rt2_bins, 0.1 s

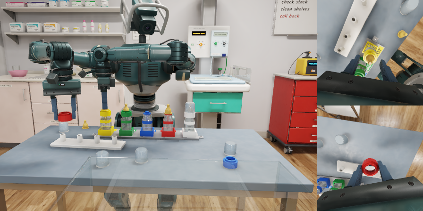R 543 -199 149, 1 0 -100, 36 -93 0, 44. L 324 -127 140, 0 0 -100, -96 -27 0, 58. Base. Camera 1267 150 354, -97 -5 -22, -5 100 1

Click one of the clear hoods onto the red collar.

0 128 128 128 128 128 128 176 132 140 138 128 128 142 128 128 128 128
